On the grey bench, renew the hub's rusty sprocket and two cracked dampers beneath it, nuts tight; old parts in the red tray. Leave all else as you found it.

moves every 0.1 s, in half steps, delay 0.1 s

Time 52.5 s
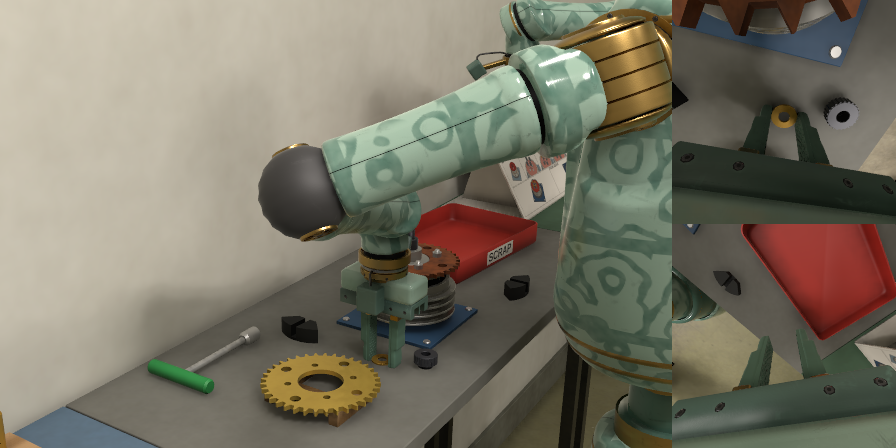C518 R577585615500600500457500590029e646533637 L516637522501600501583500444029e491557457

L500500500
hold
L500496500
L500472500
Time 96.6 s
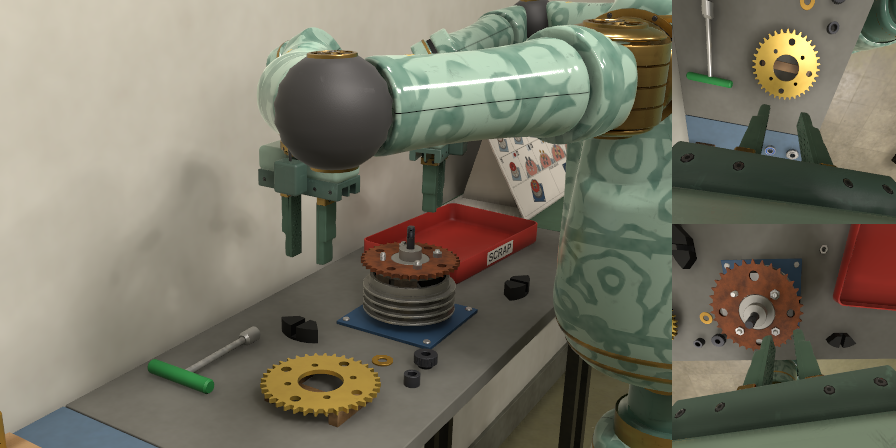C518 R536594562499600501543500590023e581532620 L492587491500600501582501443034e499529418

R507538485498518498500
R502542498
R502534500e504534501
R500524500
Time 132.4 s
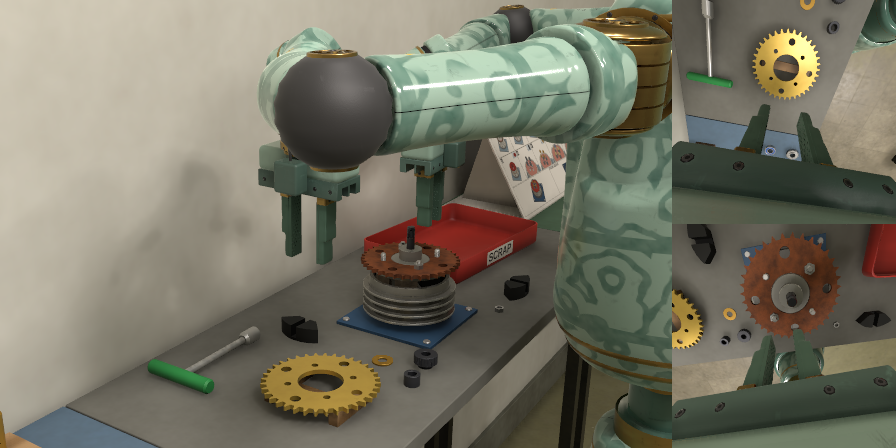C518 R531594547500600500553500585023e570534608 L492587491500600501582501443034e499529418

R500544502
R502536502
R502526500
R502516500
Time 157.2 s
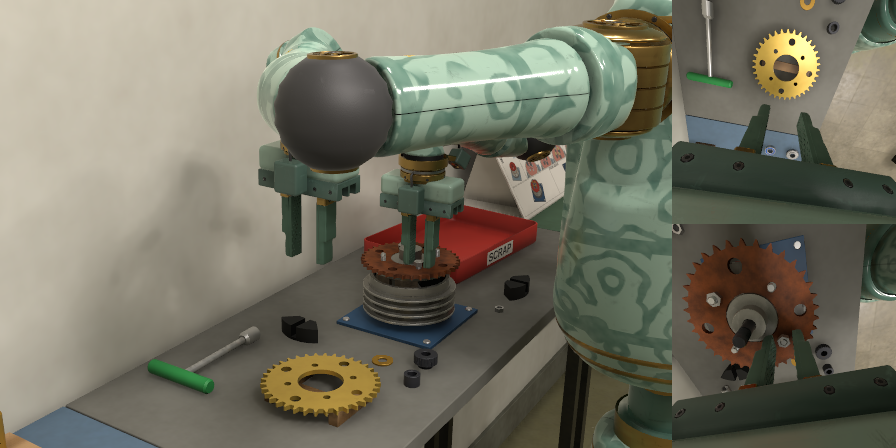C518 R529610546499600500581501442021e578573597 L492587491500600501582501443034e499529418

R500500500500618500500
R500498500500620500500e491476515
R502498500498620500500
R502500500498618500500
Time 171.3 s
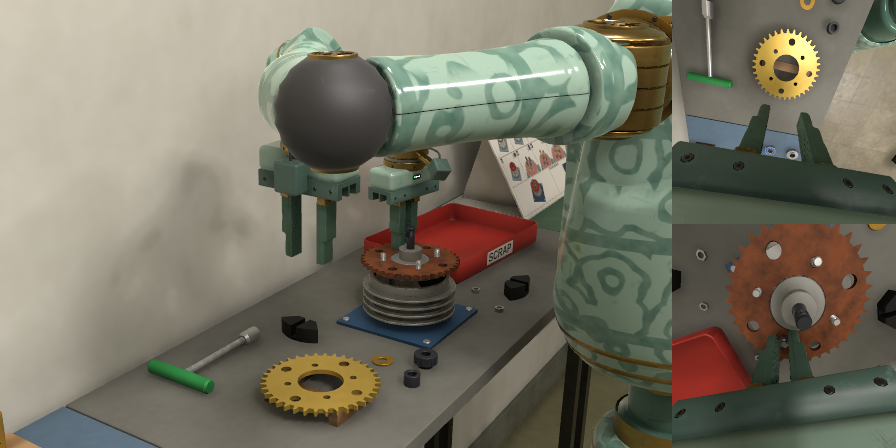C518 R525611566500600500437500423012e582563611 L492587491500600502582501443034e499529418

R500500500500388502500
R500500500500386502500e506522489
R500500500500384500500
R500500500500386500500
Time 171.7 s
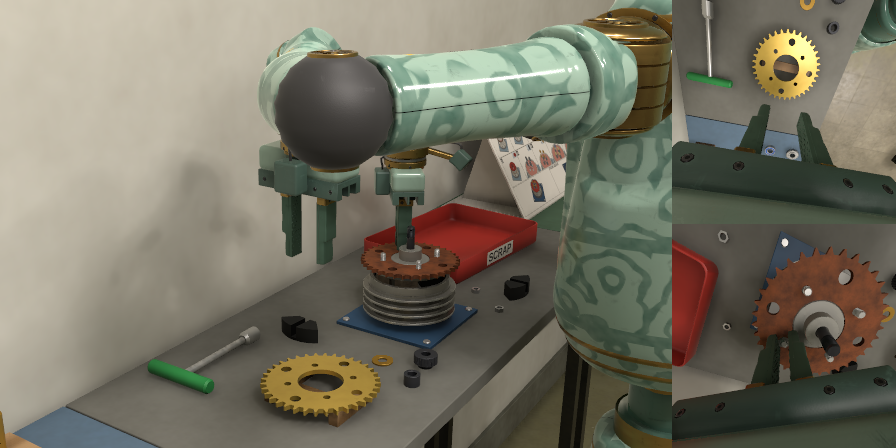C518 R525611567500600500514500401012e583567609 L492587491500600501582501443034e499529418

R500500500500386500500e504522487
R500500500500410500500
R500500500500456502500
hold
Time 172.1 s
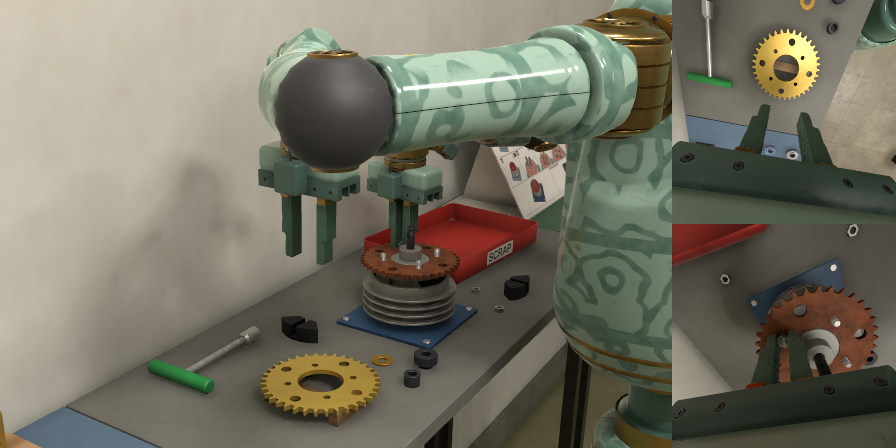C518 R525611567500600500575500434012e584571606 L492587491500600501582501443034e499529418

hold
R500500500500500500510
R500500500500500500509
hold
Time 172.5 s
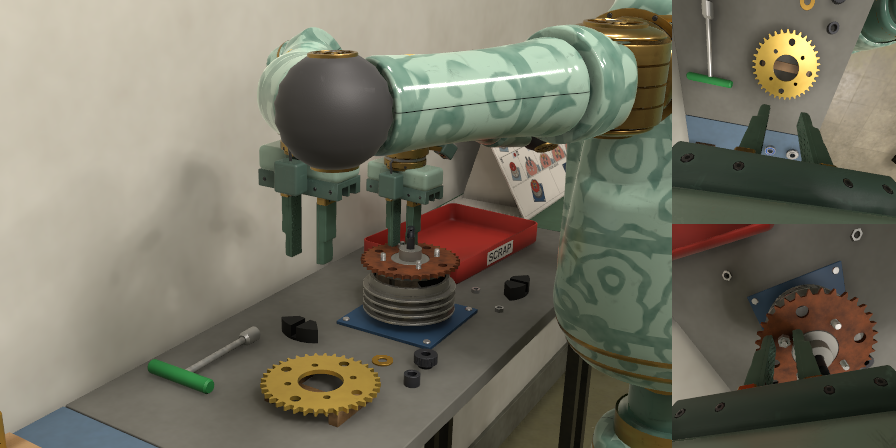C518 R524611567499600500576501435022e584571606 L492587491500600501582501443034e499529418

hold
R502498500500508500500
R500498500500548500500
R500500500500592500500
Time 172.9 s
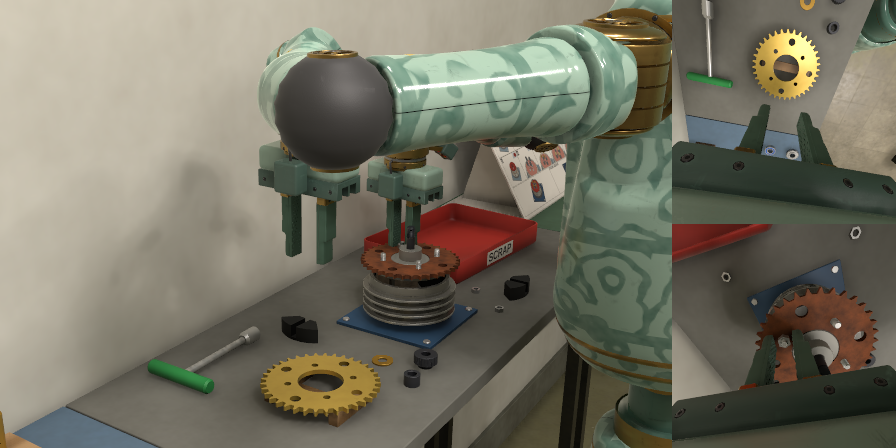C518 R525611567499600500572501430021e584571606 L492587491500600501582501443034e499529418

R500500500500616500500e496484512
R502498498500618500500
R502498498500618500500
R500498500500618500500
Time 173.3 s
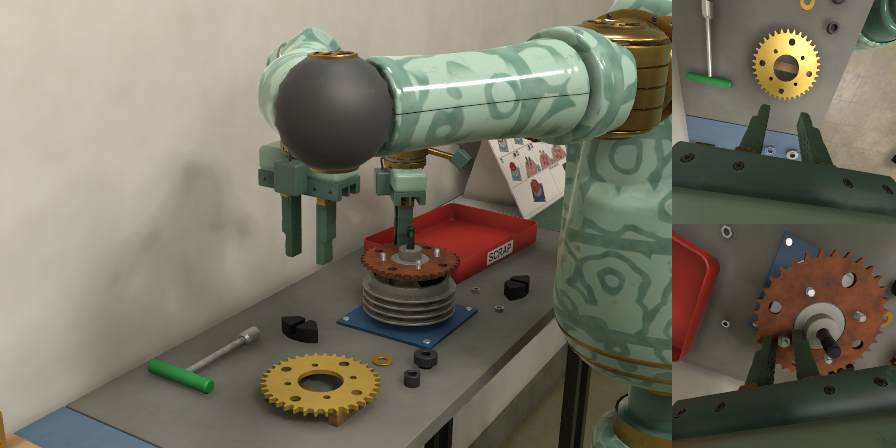C518 R525611566499600500498500400021e583567609 L492587491500600501582501443034e499529418

R500500500500620500500e497484508
R500498500500620500500
R502500500500620500500
R500498500500618500500
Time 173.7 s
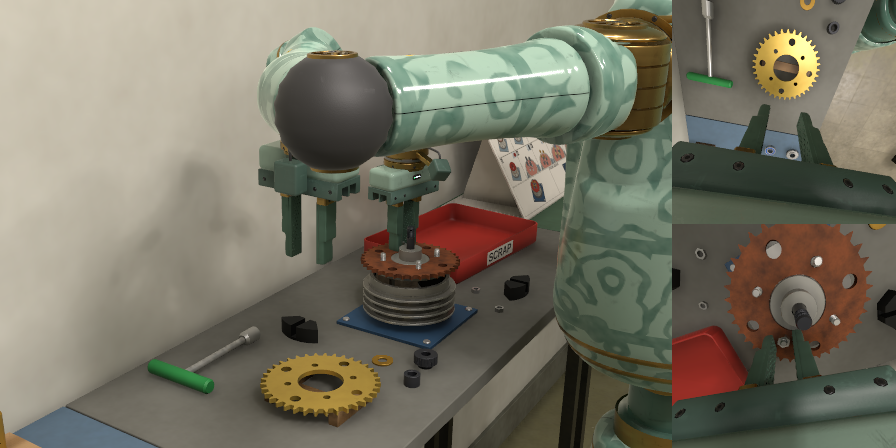C518 R524611567499600500422500438021e582563611 L492587491500600501582501443034e499529418

R500498498498618500500e497484506
R500498498498620500500
R502500500500620500500
R502500500500618500500
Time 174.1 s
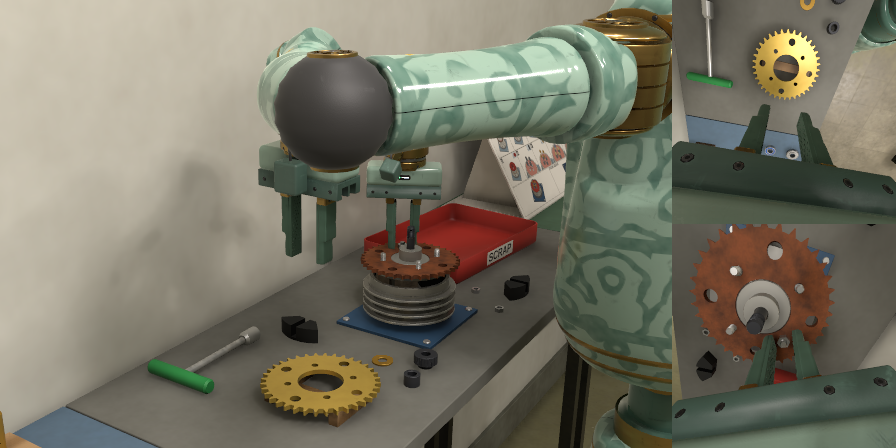C518 R524611566499600500402499520021e581559612 L492587491500600501582501443034e499529418

R502500500500618500500
R500498500500618500500e495484503
R500498500498620500500
R502498498498620500500
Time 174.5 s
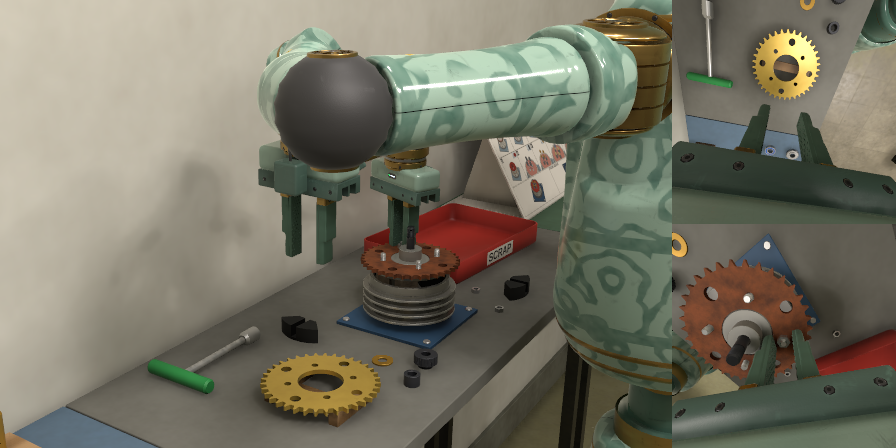C518 R524611567499600500452499588021e580554614 L492587491500600501582501443034e499529418

R502498500500620500500
R500498500500618500500
R500500498498618500500
R500500498498618500500e496484501
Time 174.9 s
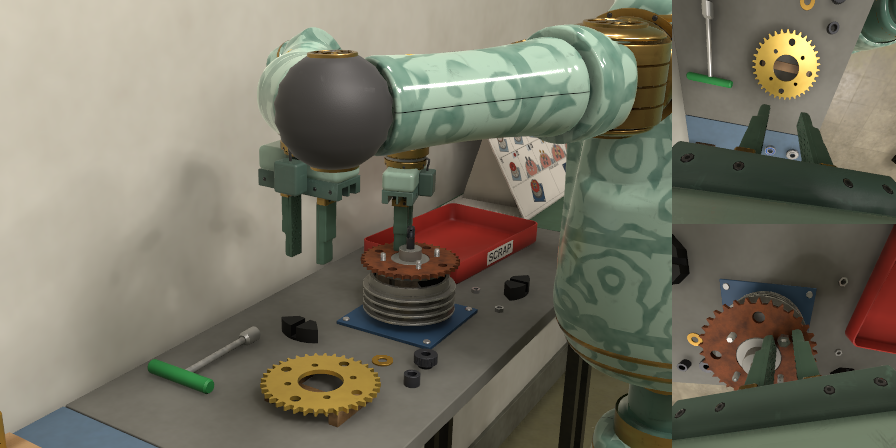C518 R524611567499600500536500593021e579549615 L492587491500600501582501443034e499529418

R500498500500620500500
R502500500500610500488
R500498500500570500500
R502498500498526500500
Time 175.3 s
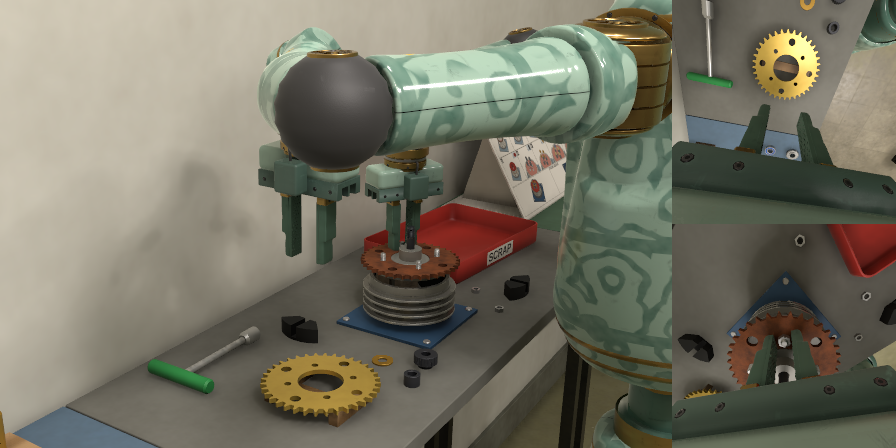C518 R524611567499600500593501538012e578545615 L492587491500600501582501443034e499529418

hold
R500498500500492500500
R500498500502452500500
R500498500500408500500
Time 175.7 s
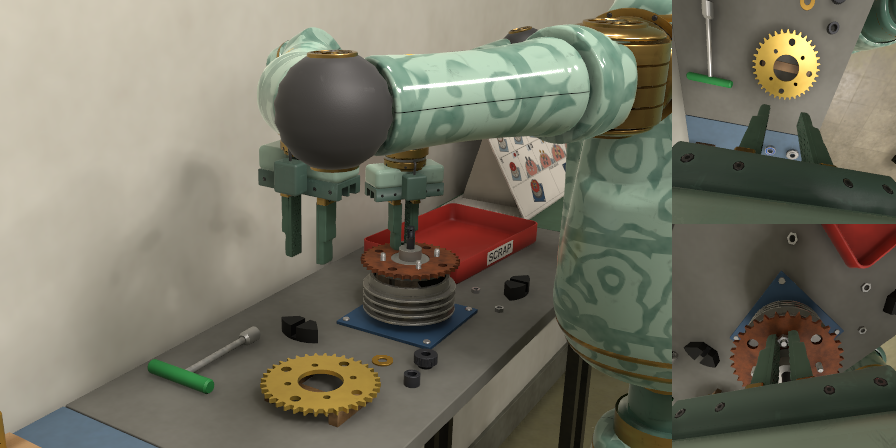C518 R524611567499600500594501535012e578544615 L492587491500600501582501443034e499529418

R500498500500386500500e506526499
R502498500500382500500
R500498500500382500500
R500498500500380500500
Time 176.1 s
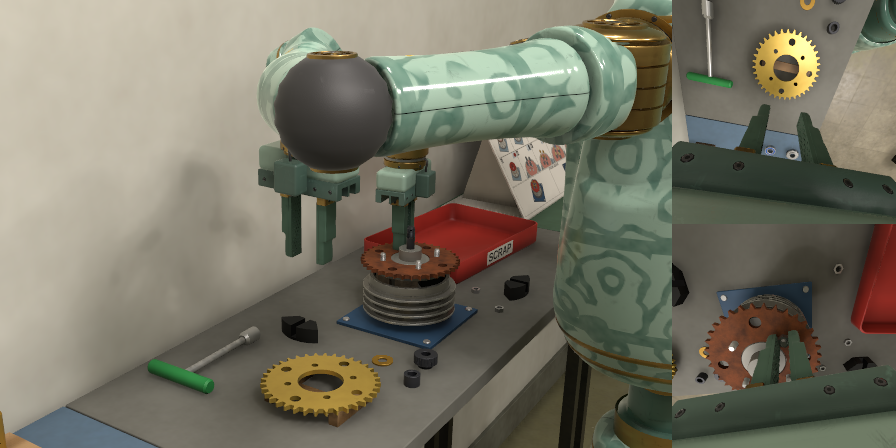C518 R525611567500600500535500594012e579549615 L492587491500600501582501443034e499529418

R500498500500380502500
R500498500500380502500
R502498500500382502500e507526495
R502498500502382500500
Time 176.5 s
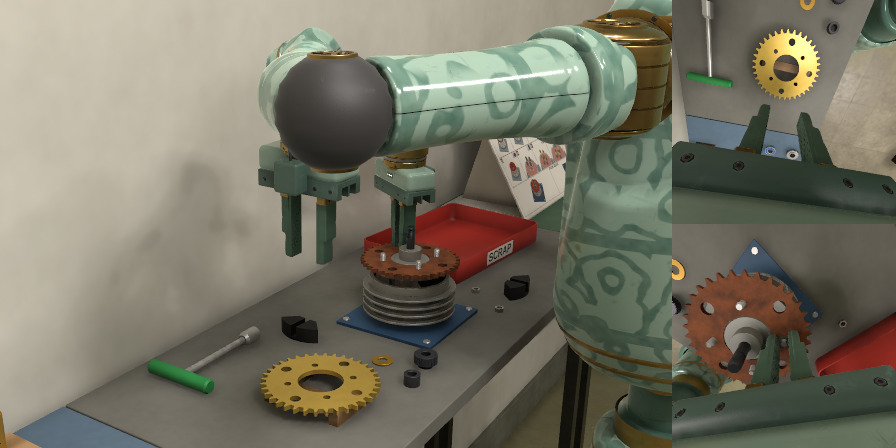C518 R524611567499600500450500586012e580553614 L492587491500600501582501443034e499529418

R500498500502382500500
R500498500500380500500
R500498500500382500500
R500498500500380502500e507524493
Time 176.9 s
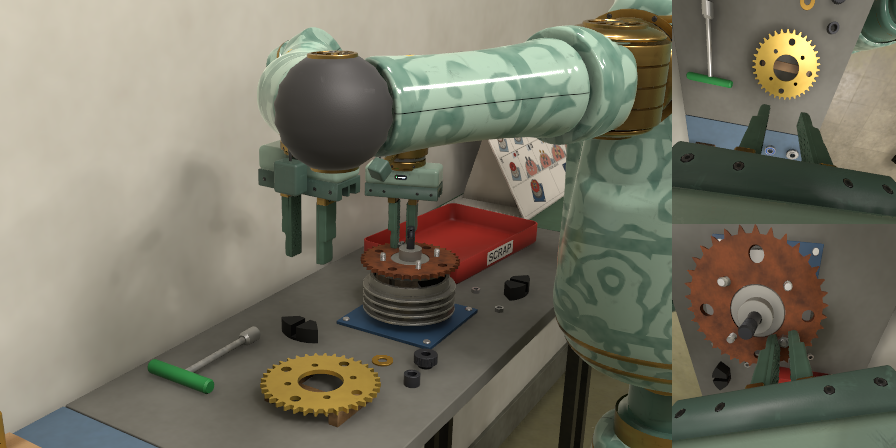C518 R524611567500600500402500518012e581557613 L492587491500600501582501443034e499529418

R500498500500380502500
R502498500500382502500
R502498500500380500500e506522491
R500498500502380500500
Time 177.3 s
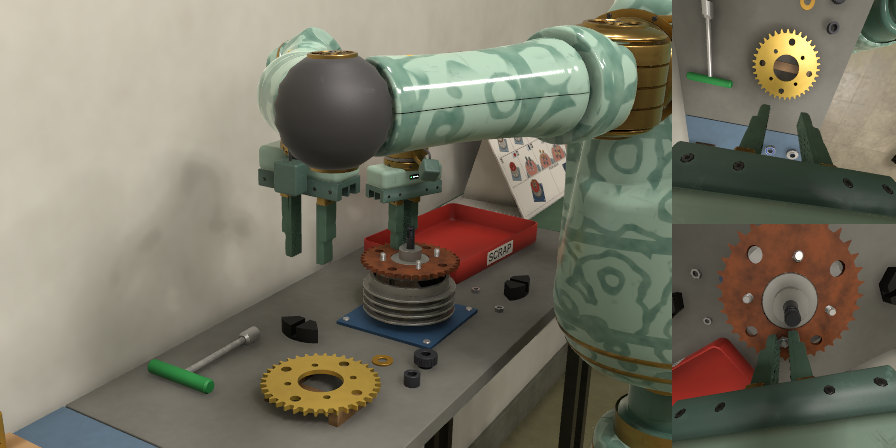C518 R525611567499600500423499436012e582562611 L492587491500600502582501443034e499529418

R500498500500382502500
R502498500500382502500
R502498500500382500500e506522489
R500498500500380500500
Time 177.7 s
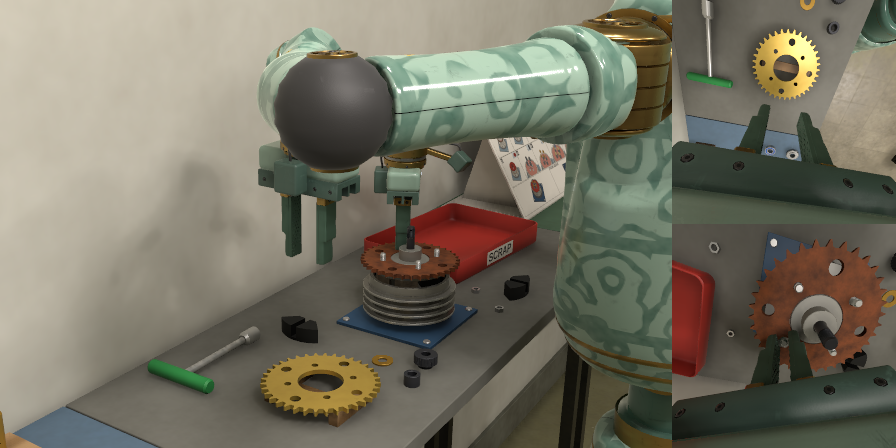C518 R525611567499600500500500400012e583566609 L492587491500600501582501443034e499529418

R500498500500380500500
R500498500500388502500
R500498500500430502500
hold
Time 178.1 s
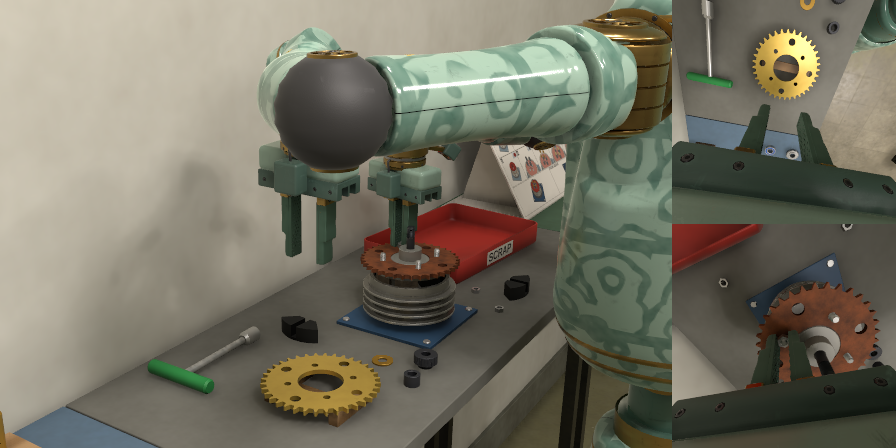C518 R524611566499600500573500431012e584570607 L492587491500600501582501443034e499529418

R502498500500496500500
hold
hold
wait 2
R500498500502500500510
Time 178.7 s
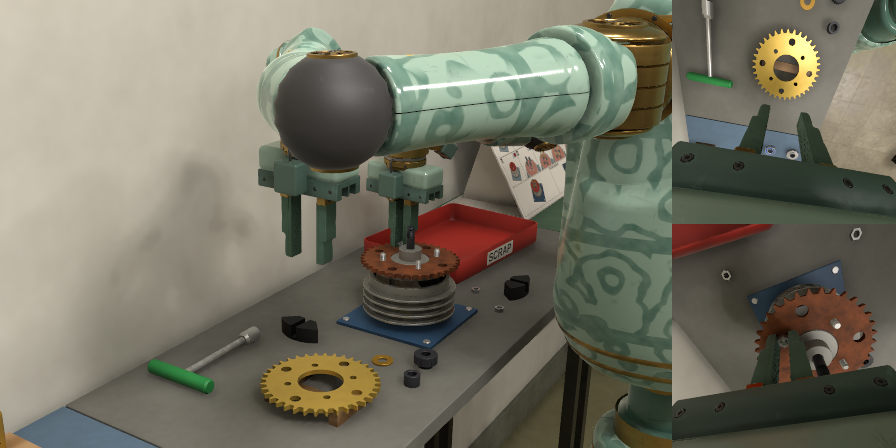C518 R524611567499600500576500435012e584571607 L492587491500600501582501443034e499529418

R500498500502500500509
R500498500500500500500
hold
hold
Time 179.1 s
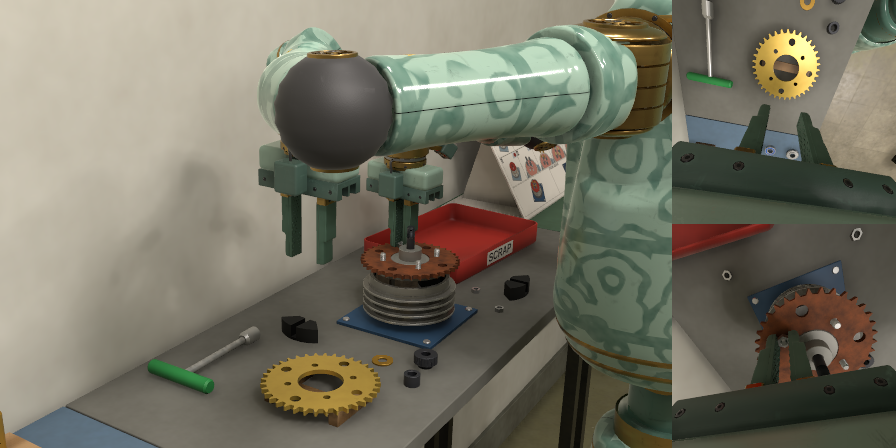C518 R524611567499600500576501435012e584570607 L492587491500600501582501443034e499529418

hold
R502500500500526500500e500502500
R502500500500572500500
R502500498500606500500
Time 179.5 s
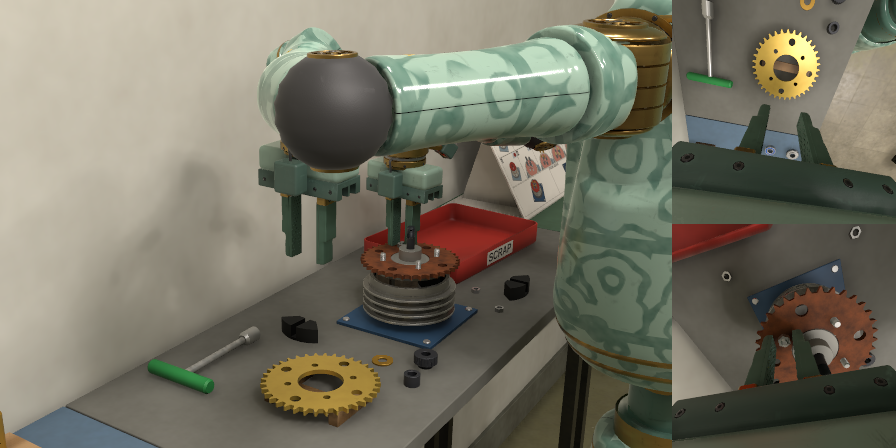C518 R524611567499600500571501430021e584571607 L492587491500600501582501443034e499529418

R500498500500616500500
R500498500500618500500e496482510
R500500500500620500500
R502500500500620500500
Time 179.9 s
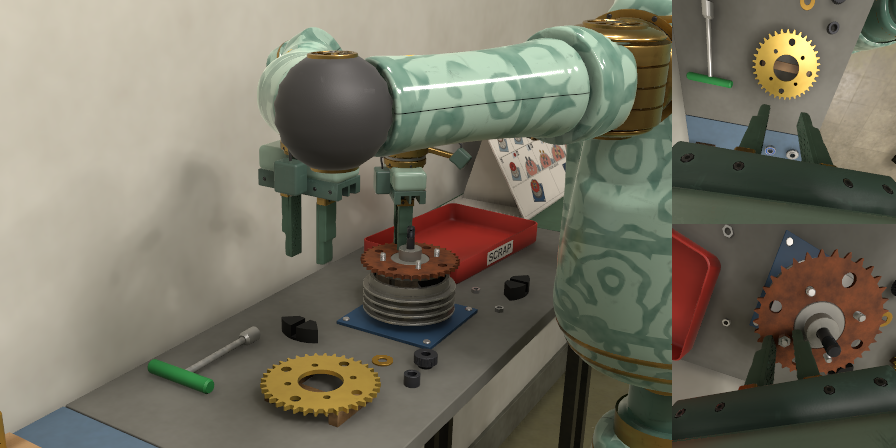C518 R524611567499600500498500400021e583566609 L492587491500600501582501443034e499529418

R502500500500618500500
R500498500498618500500e497482508
R500498498498620500500
R502498498500620500500
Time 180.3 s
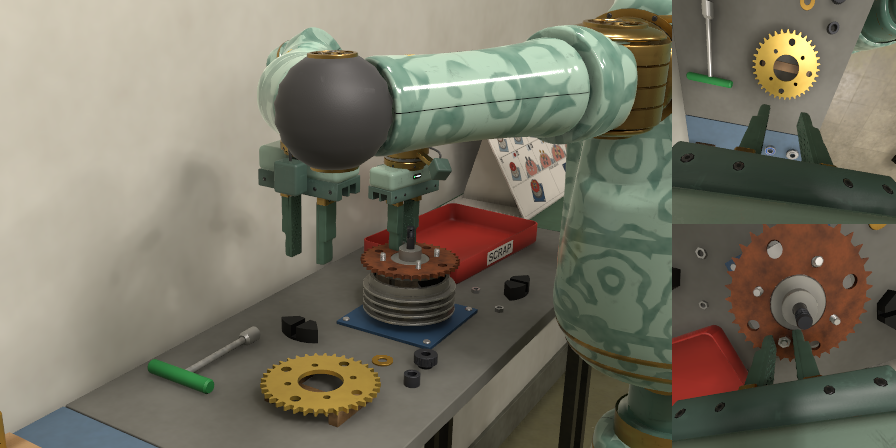C518 R524611567499600500422499437021e582562611 L492587491500600501582501443034e499529418

R502498500500618500500
R500498500500618500500e495484505
R500500500500618500500
R500500498498620500500
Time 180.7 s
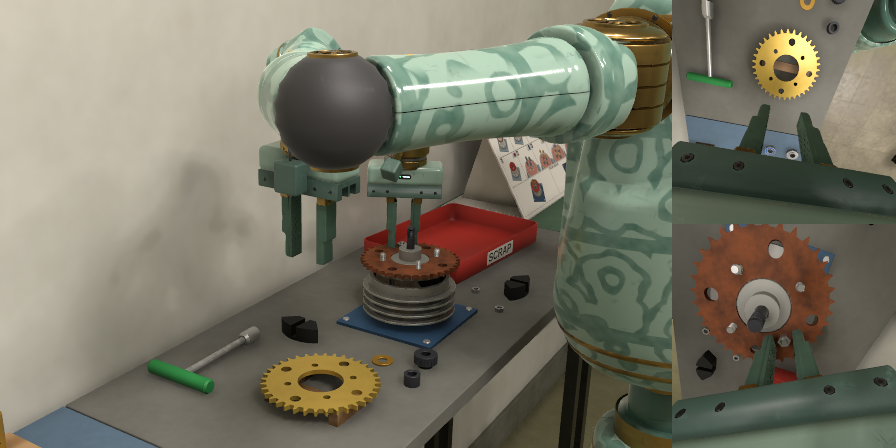C518 R524611567499600500402499520021e581558613 L492587491500600501582501443034e499529418

R502498500498618500500
R502498500500618498500
R500498500500618498500e493482503
R500500498500618500500
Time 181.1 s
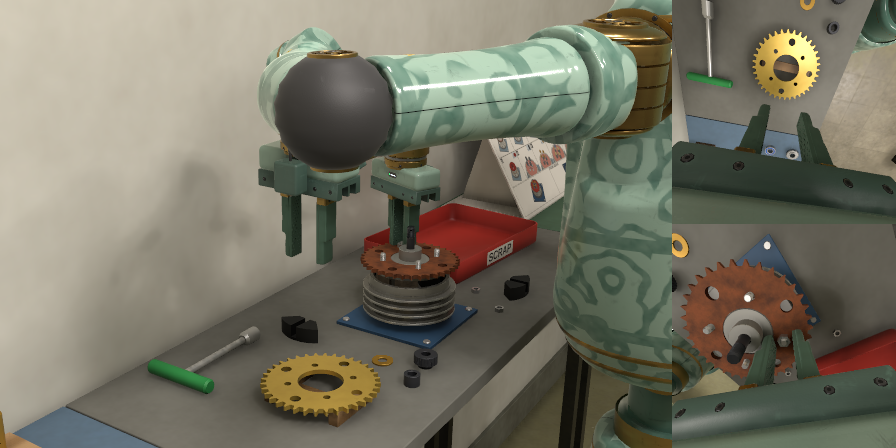C518 R525611567499600500452499588021e580553614 L492587491500600501582501443034e499529418

R502500500500620500500
R500498500500620500500
R500498500498618500500
R500498498498618500500e498482502
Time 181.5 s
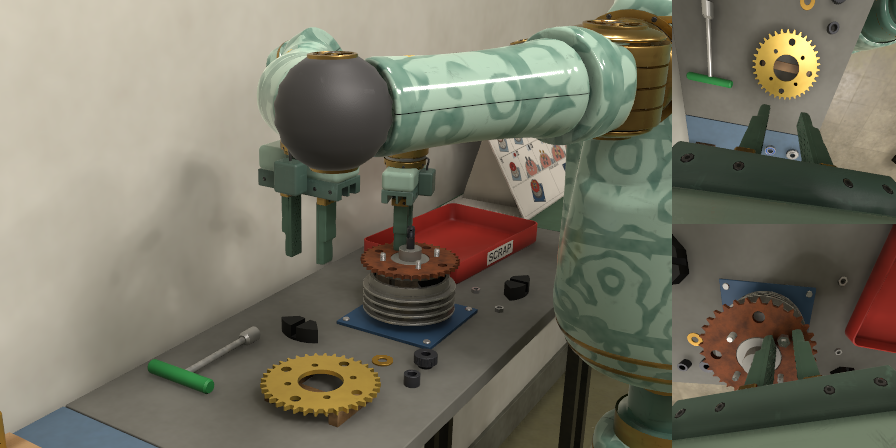C518 R524611567499600501537500593021e579548615 L492587491500600501582501443034e499529418

R502498500500618500500
R502498500500592500488
R502500498500546500500
R500500498500514500500
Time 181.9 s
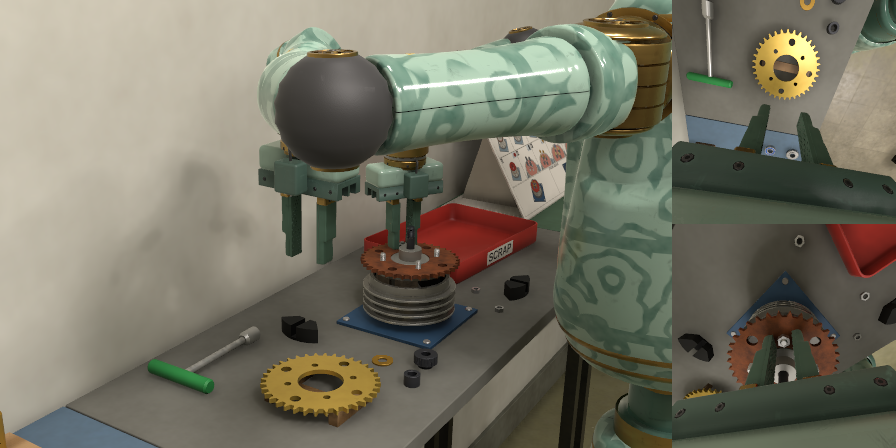C518 R525611567499600500592500539012e578544615 L492587491500600501582501443034e499529418

hold
R500500500500474500497
R500500500500426500497
R500500500500392500497
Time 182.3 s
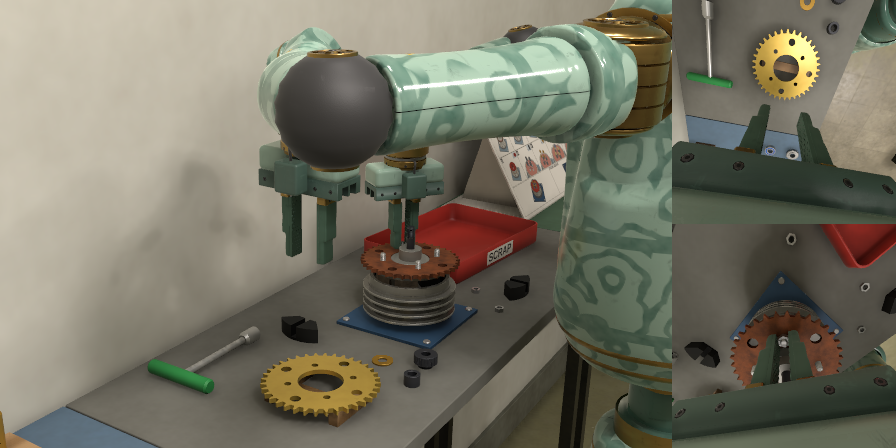C518 R525611567500600500592500539012e578544615 L492587491500600501582501443034e499529418

R500500500500382502505e508528499
R500500500500382502500
R500500500500382500500
R500500500500380500500
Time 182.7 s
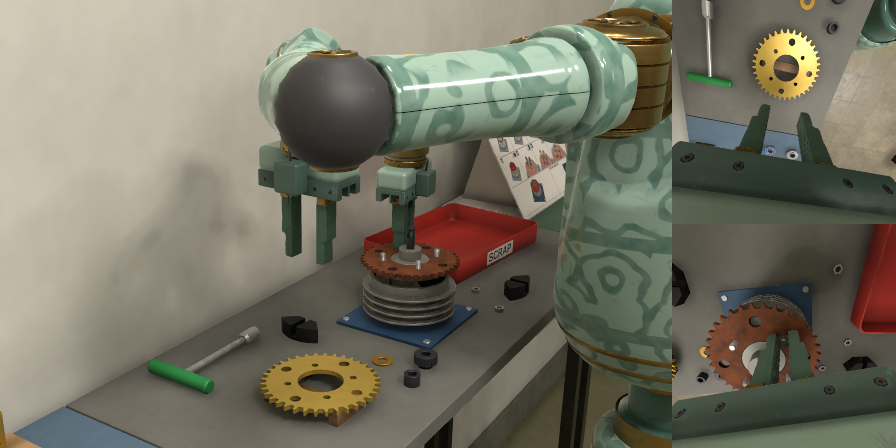C518 R524611567499600500534500594012e579549615 L492587491500600501582501443034e499529418

R500500500500380500500e505526495
R500500500500382500500
R500500500500382500500
R500500500500382502500
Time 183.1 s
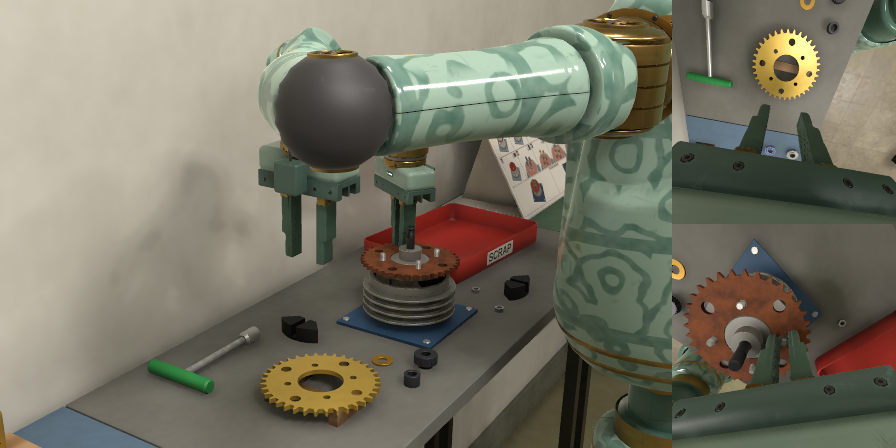C518 R524611567500600500450500587012e580553614 L492587491500600501582501443034e499529418

R500500500500382502500e507524495
R500500500500380500500
R500500500500380500500
R500500500500382502500
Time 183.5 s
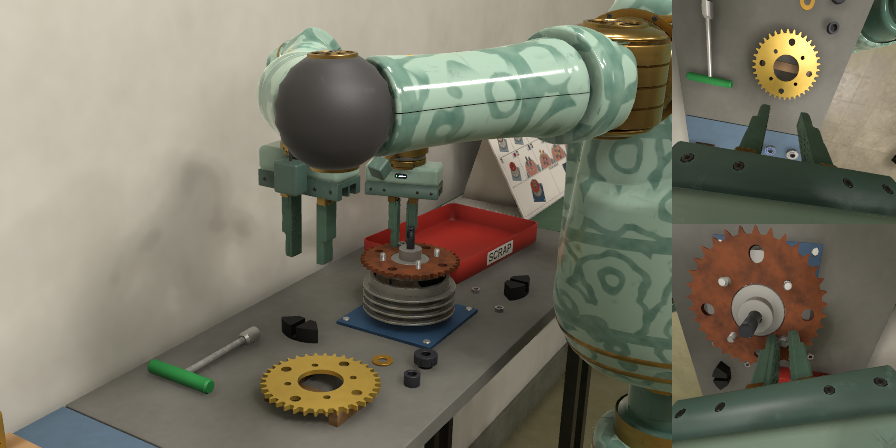C518 R524611567500600500402500517012e581558613 L492587491500600501582501443034e499529418

R500500500500382502500e508526491
R502500500500382502500
R502500500500380502500
R502500500500380500500
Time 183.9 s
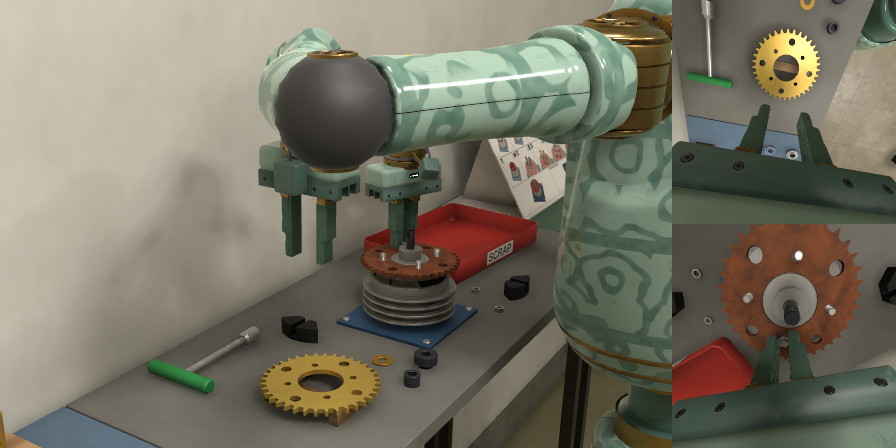C518 R524611567499600500423499436012e582562611 L492587491500600502582501443034e499529418

R500500500502382500500e504524487
R500500500500382500500
R500500500500382502500
R502500500500380502500
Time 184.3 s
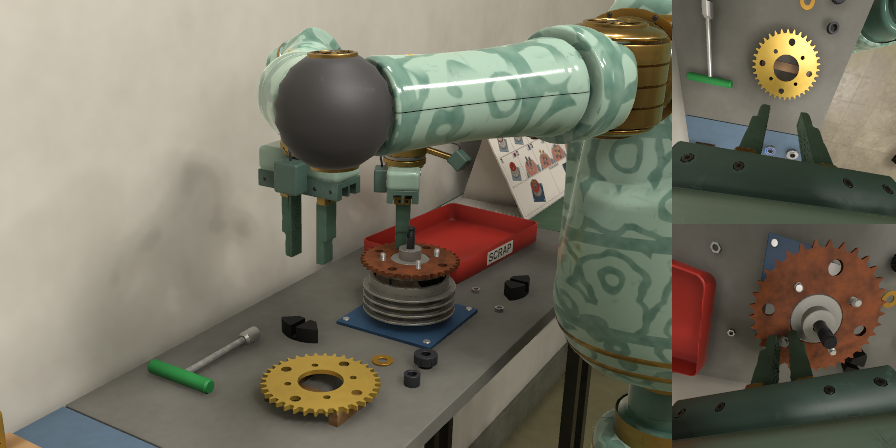C518 R524611567500600500500500400012e583567609 L492587491500600502582501443034e499529418

R502500500500380500500e504524487
R500500500500408500500
R500500500500454500500
hold
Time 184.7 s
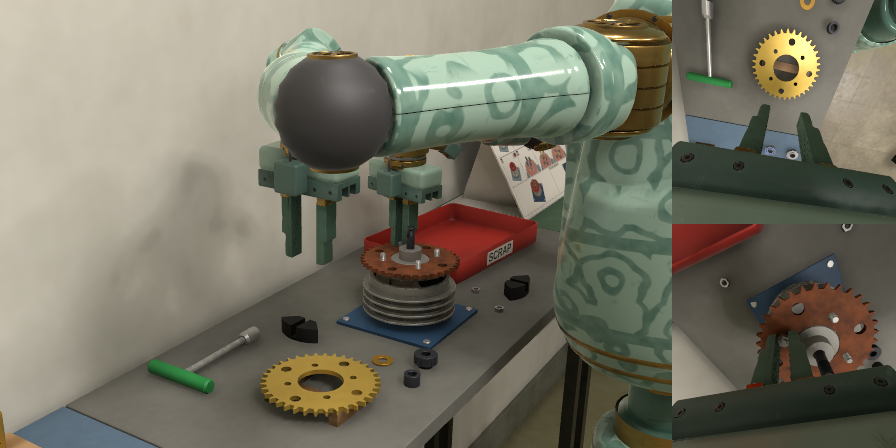C518 R525610566499600500572500431012e584571606 L492587491500600501582501443034e499529418

hold
R500500500500500500510
R500500500500500500509
hold
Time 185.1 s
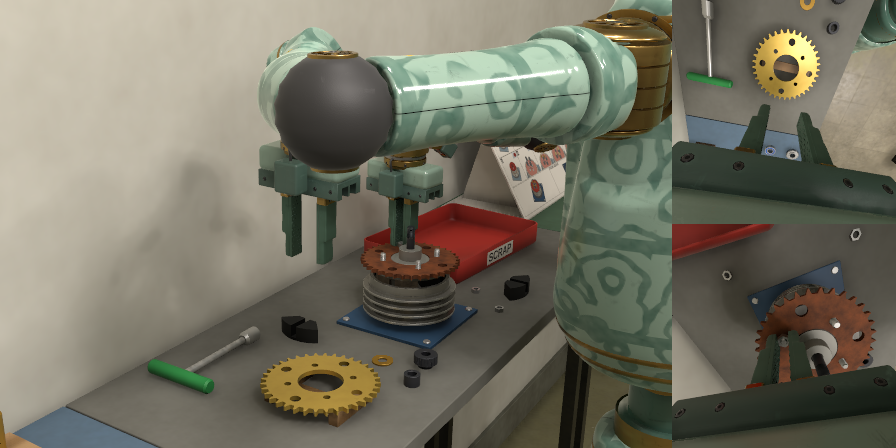C518 R524610566499600500576500435014e584571606 L492587491500600501582501443034e499529418

hold
R502498500500508500500
R502498500500548500500
R500500500500592500500
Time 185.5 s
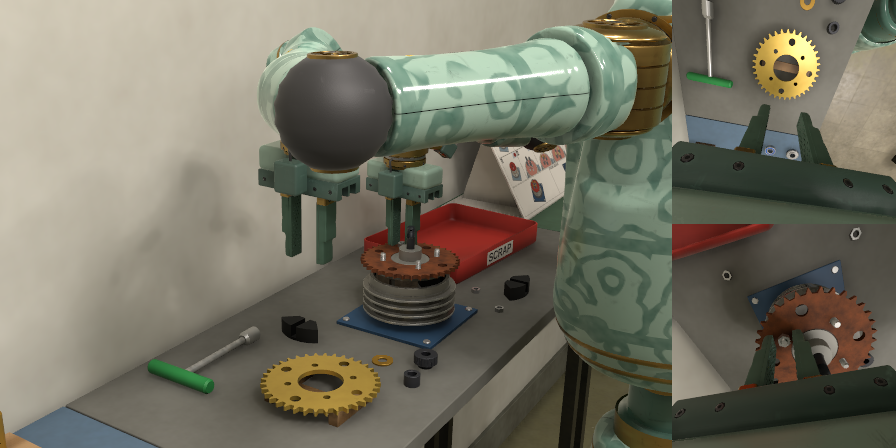C518 R524611567499600500575500433021e584571606 L492587491500600501582501443034e499529418

R500500500500614500500e496482510
R500498498500620500500
R502498498500620500500
R502500500500618500500e496482512
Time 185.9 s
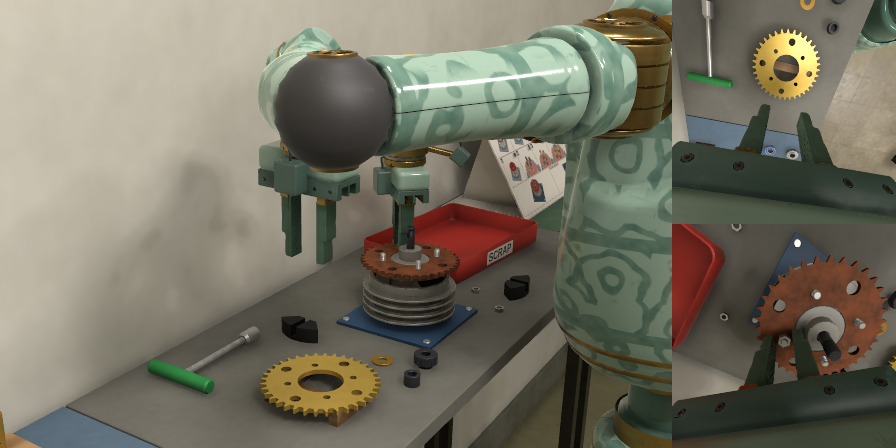C518 R524611567499600500508500400021e583567609 L492587491500600501582501443034e499529418

R500500500500618500500
R500498500500618500500
R502498500500618500500e497480508
R502498500500620500500
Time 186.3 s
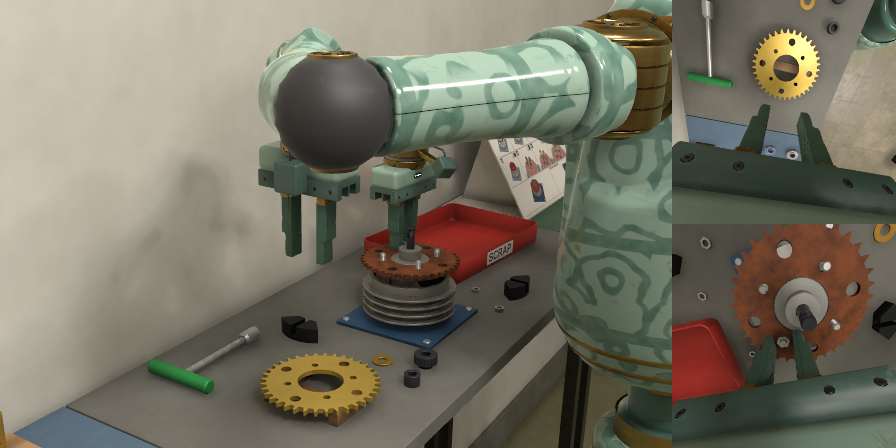C518 R524611567499600500429500429021e582562611 L492587491500600501582501443034e499529418

R500498498498620500500
R500498500500618500500
R500500500500618500500e495482505
R502500500500618500500
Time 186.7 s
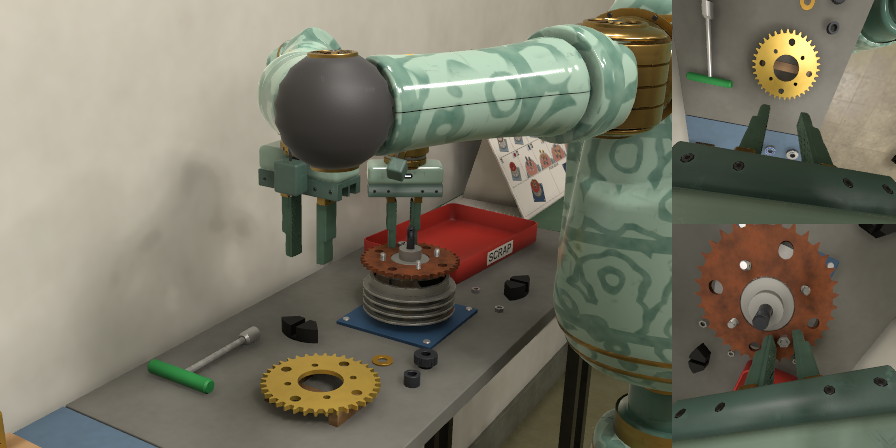C518 R524610566499600500400499499021e581557613 L492587491500600501582501443034e499529418

R502498500498620500500
R500498500498620500500
R500498500500618500500e493482503
R500500498500618498500
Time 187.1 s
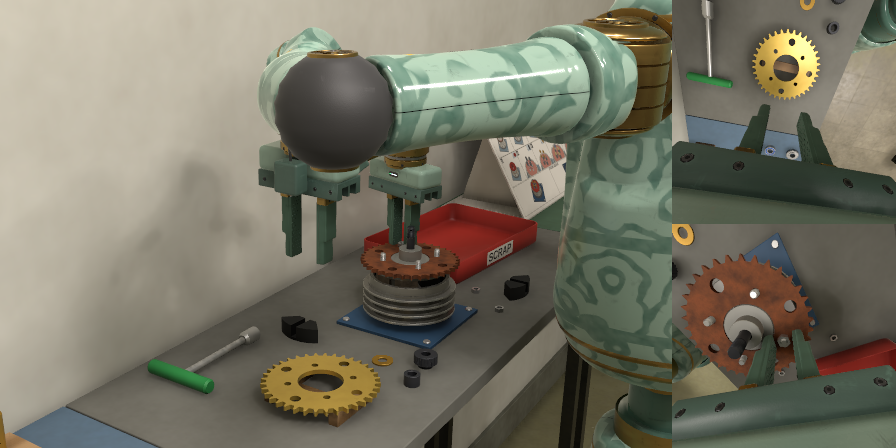C518 R524611567499600500443499582021e580553614 L492587491500600501582501443034e499529418

R500498498500618500500
R502498500500620500500
R502498500500620500500
R502500500498618500500e498484502
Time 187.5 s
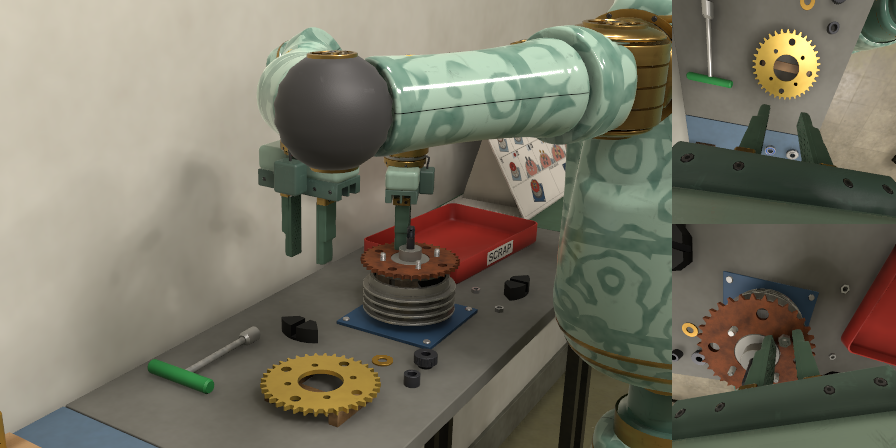C518 R524610567499600501526500597021e579548615 L492587491500600501582501443034e499529418

R500500498498618500500
R500500500500612500488
R500498500500570500500
R500498500500526500500
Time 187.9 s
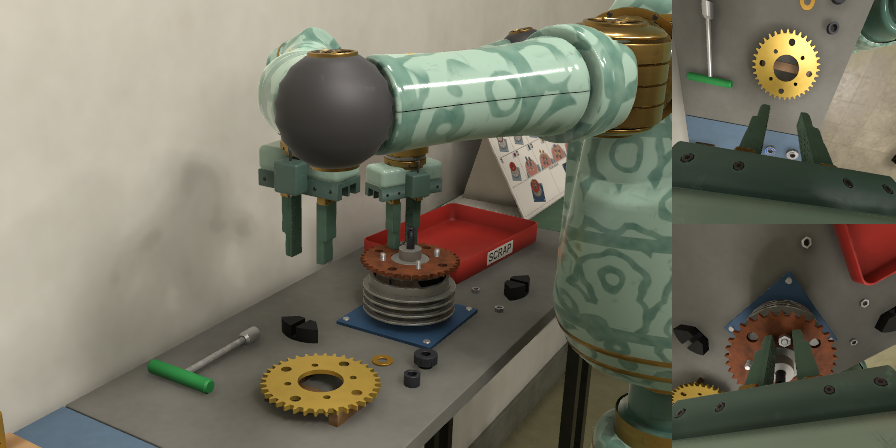C518 R524611567499600500590500544013e578544615 L492587491500600501582501443034e499529418

hold
R502498500500492500497
R502498500500452500497
R502498500500408500505
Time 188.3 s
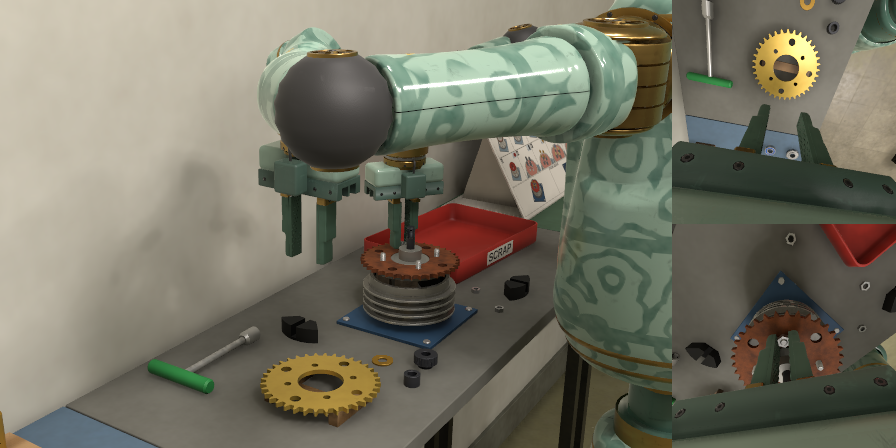C518 R524611567500600500594500535012e578543615 L492587491500600501582501443034e499529418

R500498500500384502500e506526499
R500498500500380502500
R500498500500382500500
R500498500500382500500
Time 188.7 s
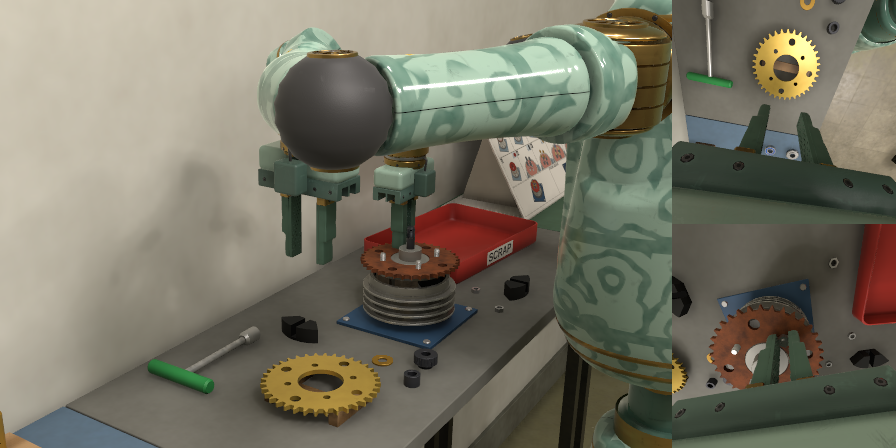C518 R524611567499600500544500590012e579548615 L492587491500600501582501443034e499529418

R500498500500380500500e507526497
R502498500500382502500
R500498500500382502500
R500498500502380500500
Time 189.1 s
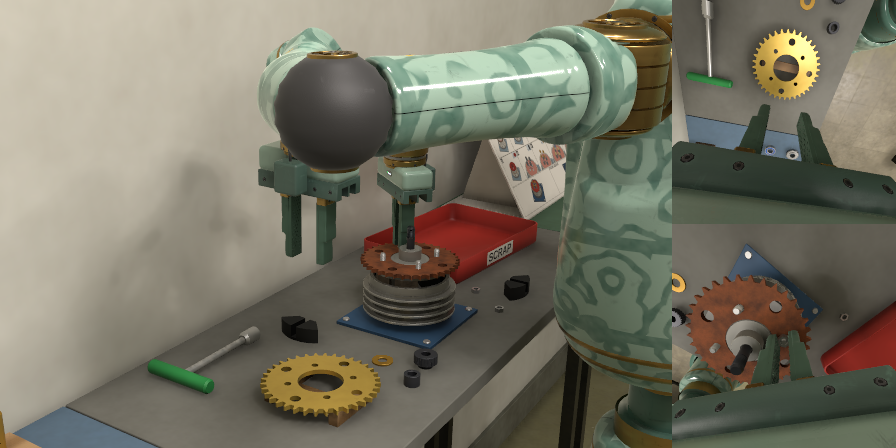C518 R524611567499600500460500592012e580553614 L492587491500600501582501443034e499529418

R500498500502380500500
R500498500500382500500e507524493
R502498500500382500500
R502498500500380502500
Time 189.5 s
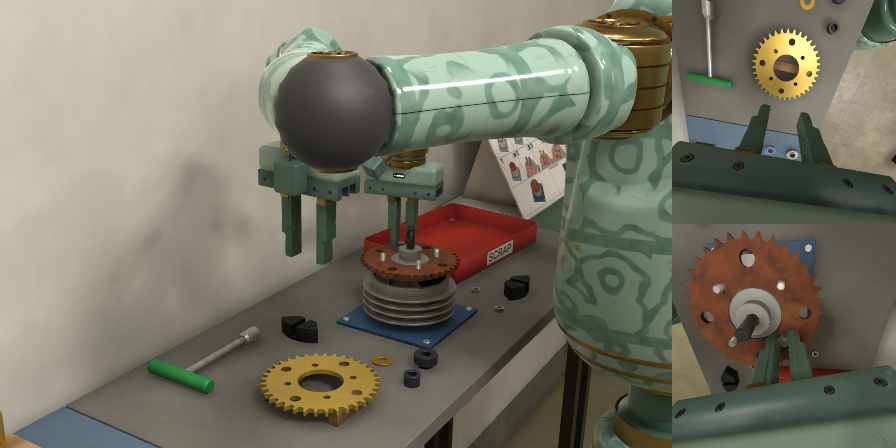C518 R524611567500600500404500528012e581557613 L492587491500600502582501443034e499529418

R500498500500380502500
R500498500500382500500
R500498500500382500500e504524490
R502498500500380502500
